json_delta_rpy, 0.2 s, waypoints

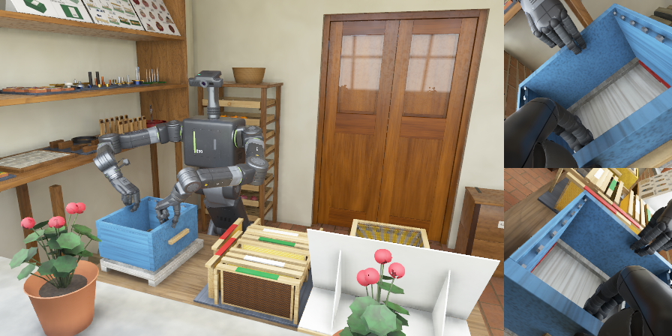R 487 -133 200, 0 0 -100, 2 100 0, 12, tips 14 33 124, 18 59 125, 2 59 125, -10 43 56, -22 42 51. L 556 108 200, -1 -1 -100, 3 100 -1, 12, tips 14 -33 124, 20 -59 125, 4 -60 126, -10 -43 56, -22 -42 51. Base. Camera 1606 874 785, -89 -37 -27, -38 92 1

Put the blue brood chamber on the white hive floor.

{"right": {"position": {"x": -0.9, "y": 0.0, "z": -1.2}, "rotation": {"roll": -0.1, "pitch": -0.1, "yaw": -0.3}, "grip": 0.00, "thumb": {"thumb_x": 6.6, "thumb_y": 38.0, "thumb_z": -19.9}, "index": {"index_x": 1.5, "index_y": -20.6, "index_z": -8.8}, "middle": {"middle_x": 3.0, "middle_y": -17.0, "middle_z": -9.0}, "ring": {"ring_x": -0.3, "ring_y": -0.5, "ring_z": -0.2}, "little": {"little_x": 0.4, "little_y": 0.0, "little_z": 0.0}}, "left": {"position": {"x": 0.2, "y": -0.1, "z": -1.6}, "rotation": {"roll": 0.1, "pitch": -0.2, "yaw": 0.2}, "grip": 0.00, "thumb": {"thumb_x": 7.6, "thumb_y": -39.1, "thumb_z": -21.1}, "index": {"index_x": 0.4, "index_y": 21.0, "index_z": -9.2}, "middle": {"middle_x": 0.9, "middle_y": 17.8, "middle_z": -9.7}, "ring": {"ring_x": -0.2, "ring_y": 0.6, "ring_z": -0.1}, "little": {"little_x": 0.6, "little_y": 0.7, "little_z": 0.5}}, "base": {"forward": -0.1, "left": 0.0, "turn_left": 0.0}}
